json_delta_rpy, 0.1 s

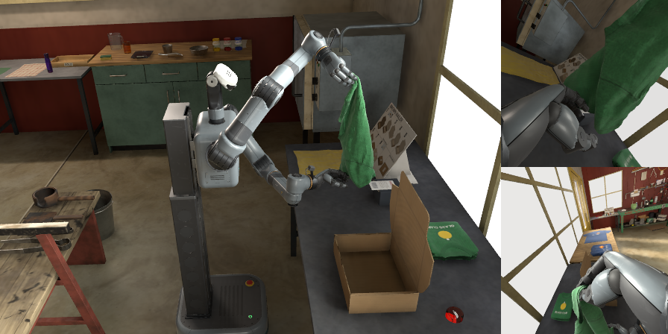R 591 -45 626, 74 -11 -66, -16 -99 -1, 0, tips 15 37 124, 24 49 124, 6 50 125, -13 48 121. L 576 -89 191, 93 -27 -25, -28 -96 0, 46, tips 17 -16 123, 26 -78 125, 6 -79 125, -15 -79 121. Base. Camera 191 -1769 1210, -1 88 -48, 100 -2 -4

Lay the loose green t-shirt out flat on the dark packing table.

{"left": {"position": {"x": 7.5, "y": -2.8, "z": -1.6}}}
